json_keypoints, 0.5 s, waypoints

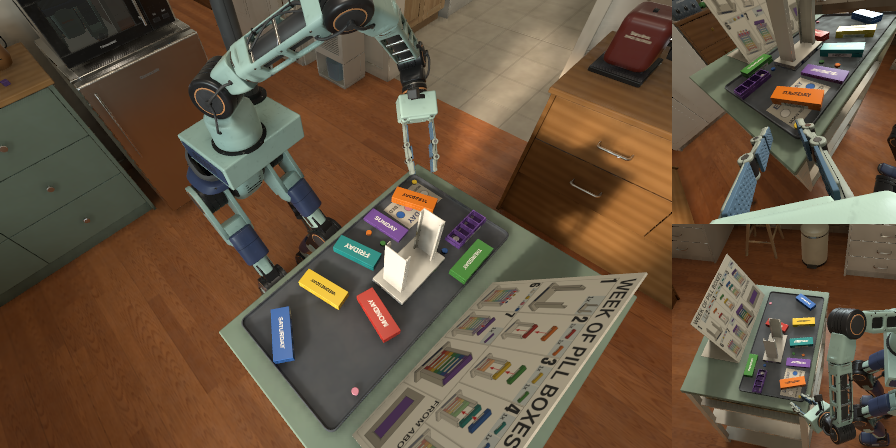R 436 275 39, 58 -54 -61, -68 -73 -1, 44. Camera 751 -319 717, -44 37 -82, 73 68 -9
{"arm": {"points": [365.3, 339.0, 112.5, 457.2, 297.9, 39.8, 413.8, 251.3, 39.2]}}

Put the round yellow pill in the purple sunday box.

{"arm": {"points": [379.3, 329.6, 100.7, 471.2, 288.6, 27.9, 427.8, 242.0, 27.3]}}
